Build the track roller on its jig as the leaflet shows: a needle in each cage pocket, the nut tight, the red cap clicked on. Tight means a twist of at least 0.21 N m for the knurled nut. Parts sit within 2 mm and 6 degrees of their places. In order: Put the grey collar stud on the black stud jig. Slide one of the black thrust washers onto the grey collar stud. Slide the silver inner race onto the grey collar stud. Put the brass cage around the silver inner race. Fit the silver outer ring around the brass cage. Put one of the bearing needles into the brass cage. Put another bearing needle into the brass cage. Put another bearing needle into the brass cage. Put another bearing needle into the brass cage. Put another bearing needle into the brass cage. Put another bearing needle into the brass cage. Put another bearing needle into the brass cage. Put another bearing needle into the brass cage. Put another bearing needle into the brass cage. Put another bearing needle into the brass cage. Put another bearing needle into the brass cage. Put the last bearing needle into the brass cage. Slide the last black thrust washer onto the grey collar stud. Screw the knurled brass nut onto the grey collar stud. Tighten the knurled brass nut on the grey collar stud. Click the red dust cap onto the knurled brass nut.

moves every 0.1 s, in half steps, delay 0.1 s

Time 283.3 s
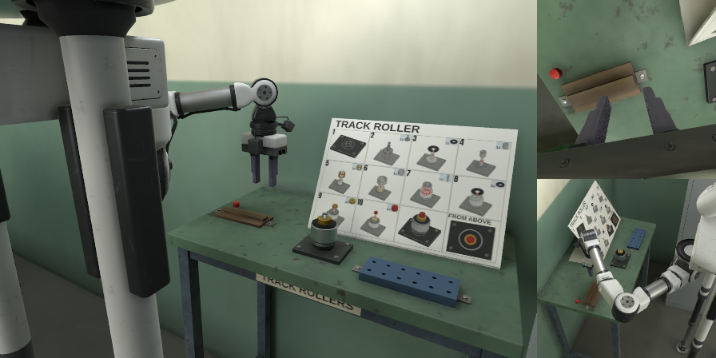C516 R499573480500600500580499439042e411527461

R432504587e467508483
R432514587500498500500
R436528579
R450552562
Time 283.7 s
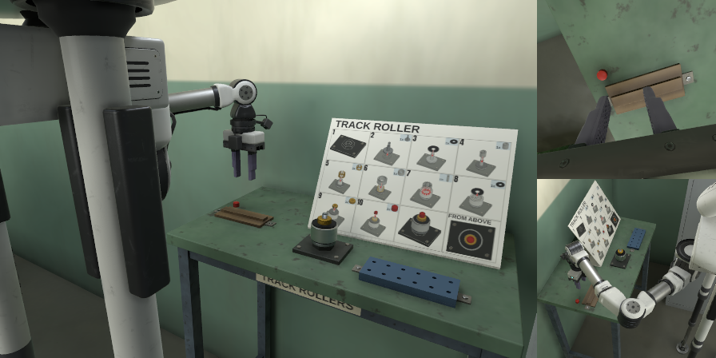C516 R485575498501600499580499440042e404528457

R467572543502498501500
R485574521
R495560506
R500534500
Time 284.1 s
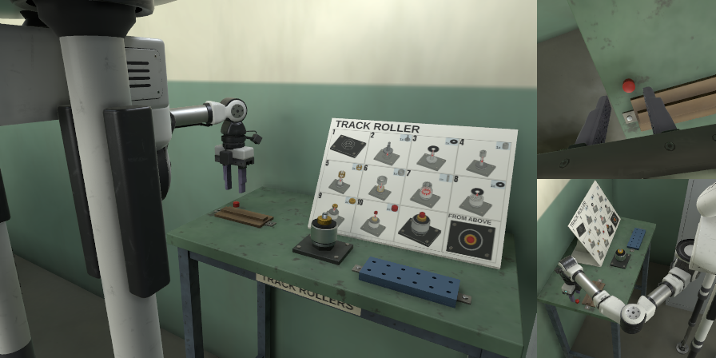C516 R479588506500600500581500441042e402534456

hold
hold
R501500498
hold
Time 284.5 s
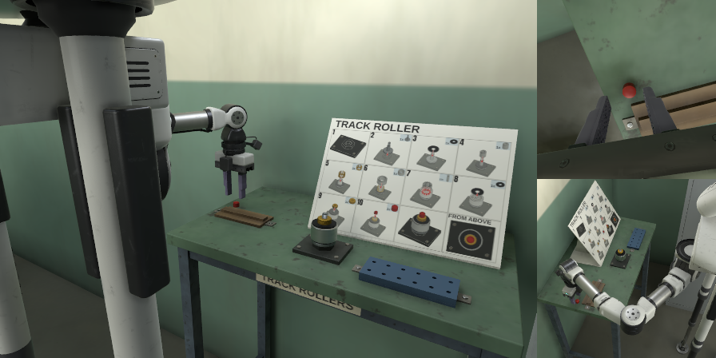C516 R479591505500600500581500441042e402536456

hold
R500516497
R502530494
R502536494
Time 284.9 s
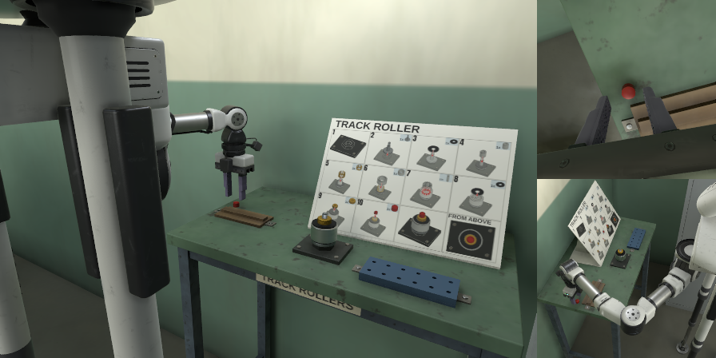C516 R479593505500600500581500441042e402536456

R503528497
R500516500
R500506500
hold
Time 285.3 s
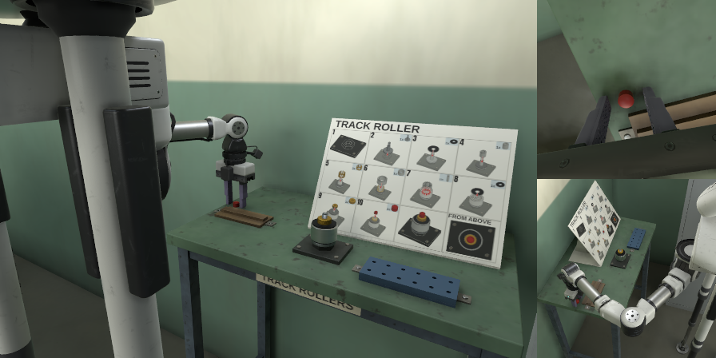C516 R479598505500600500581500441042e402539456

R500500500500500500466
hold
hold
hold
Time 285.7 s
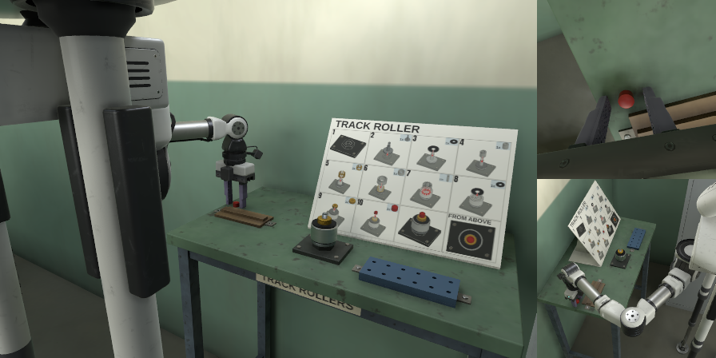C516 R479598505500600500581500441042e402539456

hold
hold
hold
hold
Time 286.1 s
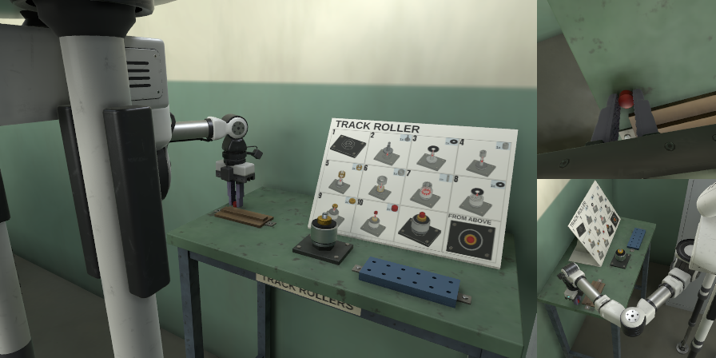C516 R479598505500600500581500441018e402539456

hold
hold
R500476500
R500448500
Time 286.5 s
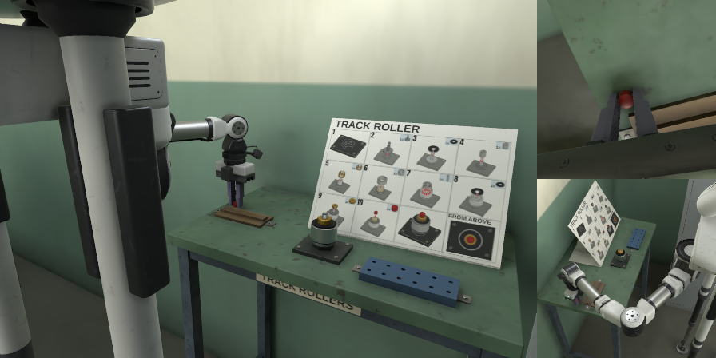C516 R479598505500600500581500441018e402539456

R500422500
R502412494
R515410482
R531416463
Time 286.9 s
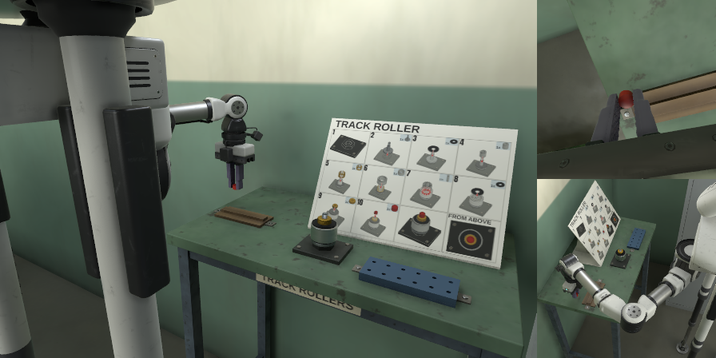C516 R480582504500600500581500441018e402532456

R547440441
R560464425
R567484418
R568494416e534496518
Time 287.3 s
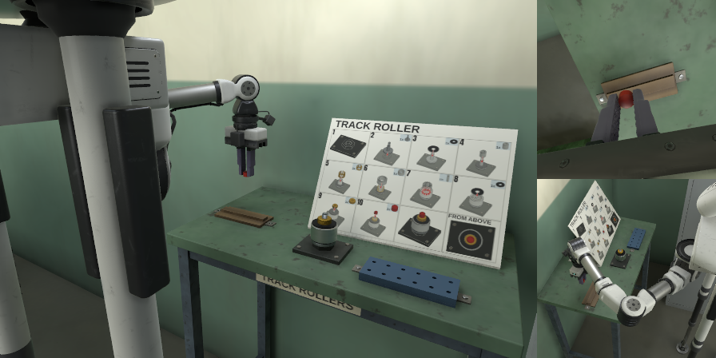C516 R490570491500600501581500441018e405525457

R569500415
R569502415
R568500413
R568500413
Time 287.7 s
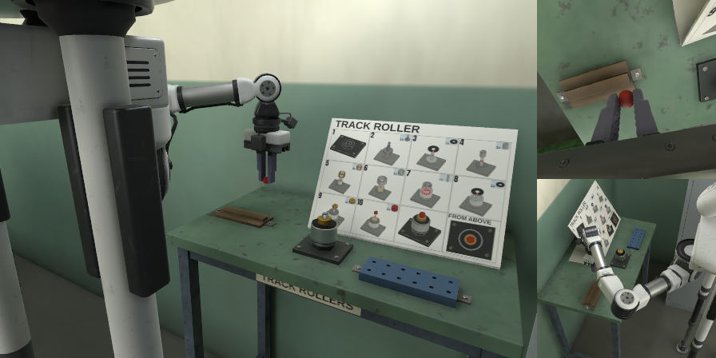C516 R503570473500600500581501441018e412523461

R569498415498500499500
R569498415
R569500415
R568502416
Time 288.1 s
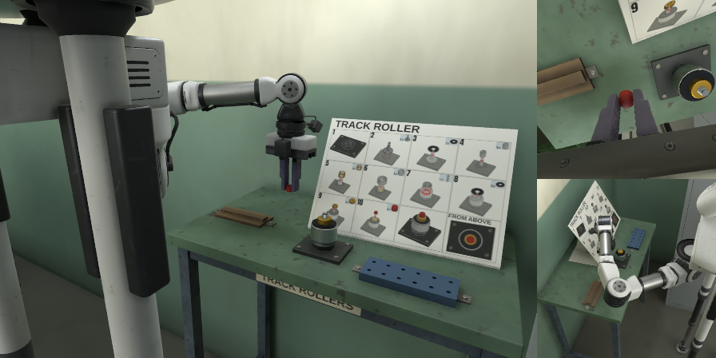C516 R517570456500600500581500441018e425521465

R567504418
R563506422
R547514441
R531520460
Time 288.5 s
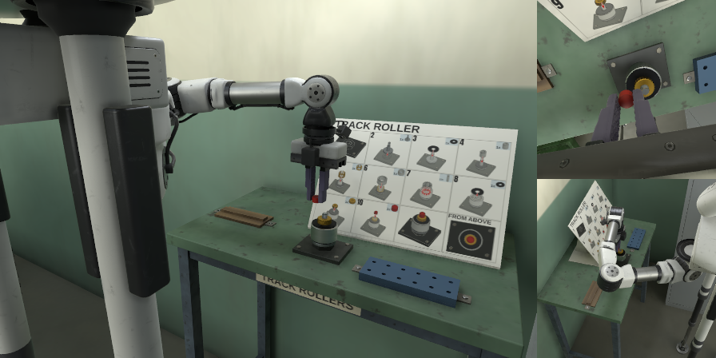C516 R530571439499600500581501441018e442518468

R514516480
hold
hold
hold
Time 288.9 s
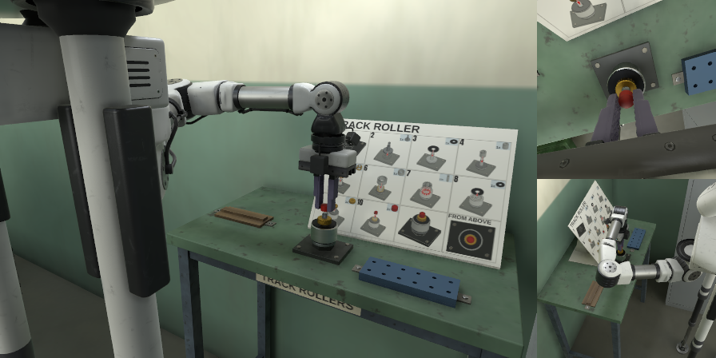C516 R533574435500600500581500441018e448519468

R500506500
R500512500498502499500
R498516499
R499516502500500500500
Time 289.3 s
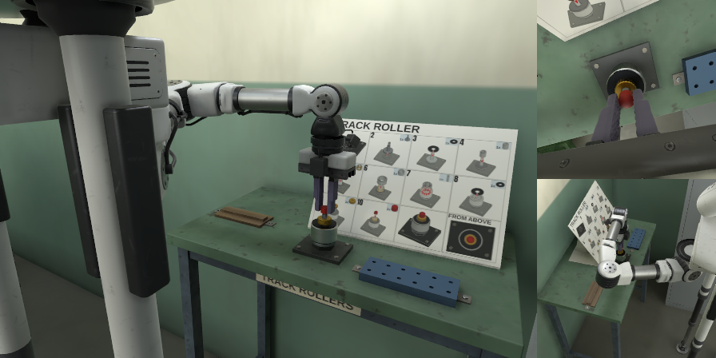C516 R533575435500600500581500441018e448519469

R500516500
R500516500
hold
R498510499
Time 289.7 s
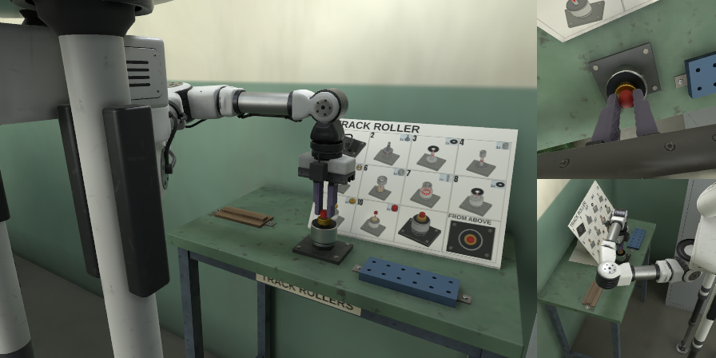C516 R533577435500600500581500441018e448521469

hold
hold
R498502499
R498498499
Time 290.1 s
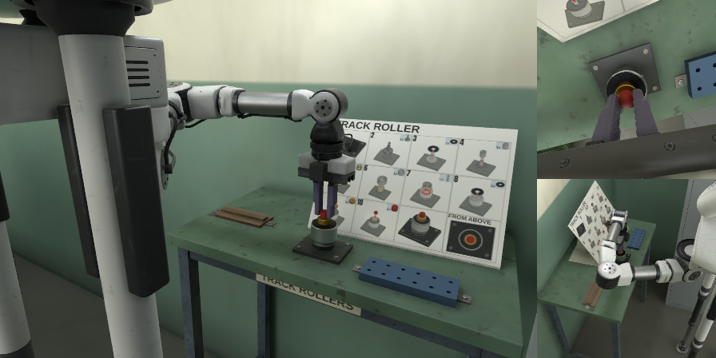C516 R533577435500600500581500441018e448521469

R498496499
hold
hold
hold
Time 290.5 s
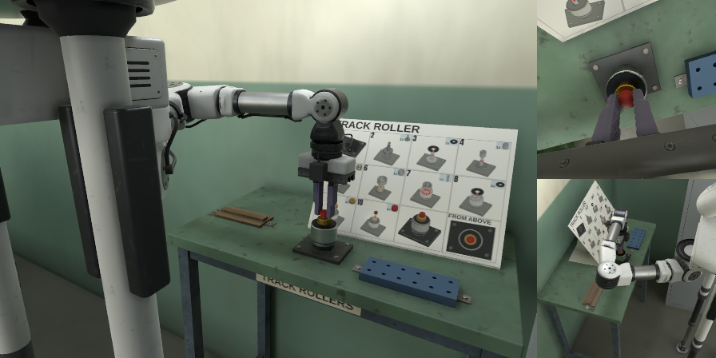C516 R533577435500600500581500441018e448520469

hold
R500498500
R500498500500500500513
hold
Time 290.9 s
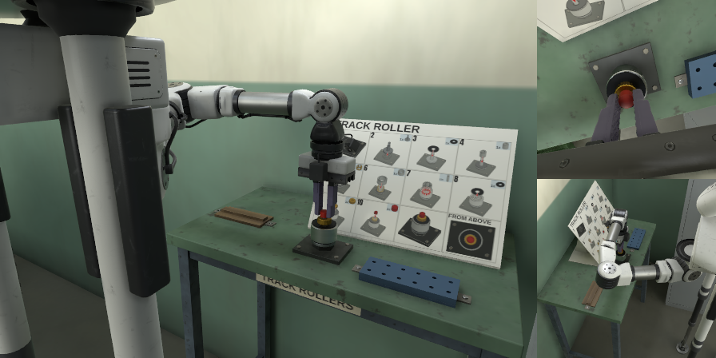C516 R533577435500600500581500441018e448520469

hold
hold
hold
hold
